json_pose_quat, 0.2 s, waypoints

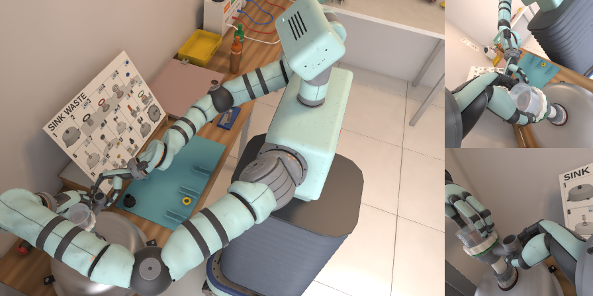R 467 342 1007, 0 91 -42, 100 0 0, 24, tips 13 17 104, 18 53 105, 4 55 105. L 466 421 1057, 0 0 -100, 6 100 0, 54, tips 13 -6 104, 20 -73 105, 6 -73 105. Base. Camera 30 681 1839, 19 -61 -77, -93 -37 6
{"right": {"position": [0.467, 0.342, 1.007], "rotation": [0.381, -0.597, -0.596, -0.379], "gripper": 0.024, "thumb": [0.013, 0.017, 0.104], "index": [0.018, 0.053, 0.105], "middle": [0.004, 0.055, 0.105]}, "left": {"position": [0.466, 0.421, 1.057], "rotation": [0.001, 0.032, 0.999, -0.002], "gripper": 0.054, "thumb": [0.013, -0.006, 0.104], "index": [0.020, -0.073, 0.105], "middle": [0.006, -0.073, 0.105]}, "base": [0.000, 0.000, 0.000]}

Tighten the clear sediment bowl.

{"right": {"gripper": 0.009, "thumb": [0.014, 0.034, 0.101], "index": [0.017, 0.041, 0.102], "middle": [0.004, 0.051, 0.103]}, "left": {"position": [0.465, 0.422, 1.057], "rotation": [-0.001, 0.041, 0.999, 0.002], "gripper": 0.040, "thumb": [0.013, -0.021, 0.103], "index": [0.019, -0.066, 0.105], "middle": [0.006, -0.066, 0.104]}}
